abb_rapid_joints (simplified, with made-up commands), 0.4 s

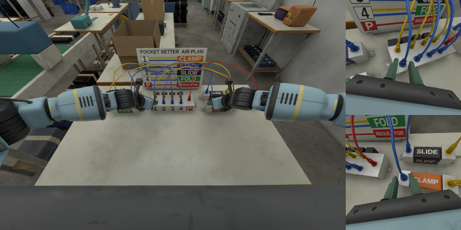R joints 111 47 -110 101 44 -38 60, 621 -212 874, 64 24 -73, 34 -94 -1, 28. L joints 101 37 -99 96 39 -38 55, 631 107 873, 64 -37 -67, -50 -87 0, 28. Torso joints 433. Base. Head 0 52. Camera 175 0 1336, 61 0 -79, 0 -100 0
T_ROB_R: MoveAbsJ [110.8,47.2,-110.4,100.9,44.2,-37.9,60.4], v10, fine, tool0;
T_ROB_R: g_MoveTo 28.4;
T_ROB_L: MoveAbsJ [101.4,37.0,-99.4,96.0,39.3,-38.1,55.0], v10, fine, tool0;
T_ROB_L: g_MoveTo 27.8;
Set_torso [432.7];
Set_base [0.0,0.0,0.0];
Set_head [0.0,52.1];

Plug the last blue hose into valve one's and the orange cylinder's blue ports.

T_ROB_R: MoveAbsJ [115.8,59.1,-110.2,114.0,47.1,-41.7,56.7], v200, fine, tool0;
T_ROB_L: MoveAbsJ [104.4,48.3,-98.4,111.1,40.5,-42.9,54.6], v200, fine, tool0;
